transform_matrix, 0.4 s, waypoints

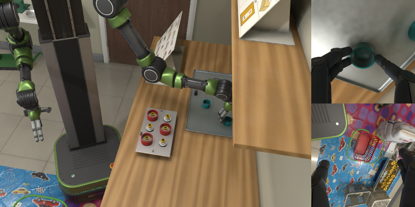R 173 -220 784, 34 0 -94, 94 0 34, 126, tips 0 -75 146, 12 74 147, -12 74 147. L 427 725 856, 1 0 -100, 10 99 0, 41, tips 0 30 146, 12 -28 147, -12 -28 147. Base. Camera 1271 18 2012, -66 23 -72, 31 95 3
right matrix: 0.000 0.939 0.343 0.173 1.000 0.000 -0.001 -0.220 -0.001 0.343 -0.939 0.784; gripper: 0.126; thumb: 0.000 -0.075 0.146; index: 0.012 0.074 0.147; middle: -0.012 0.074 0.147
left matrix: -0.995 0.102 0.006 0.427 0.102 0.995 0.002 0.725 -0.006 0.002 -1.000 0.856; gripper: 0.041; thumb: 0.000 0.030 0.146; index: 0.012 -0.028 0.147; middle: -0.012 -0.028 0.147
base: 0.000 0.000 0.000

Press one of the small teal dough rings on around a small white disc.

right matrix: 0.000 0.938 0.347 0.173 1.000 0.000 0.000 -0.220 0.000 0.347 -0.938 0.785
left matrix: -0.995 0.095 0.006 0.427 0.095 0.996 0.002 0.724 -0.005 0.003 -1.000 0.869; gripper: 0.025; thumb: 0.000 0.023 0.144; index: 0.012 -0.023 0.146; middle: -0.012 -0.023 0.146
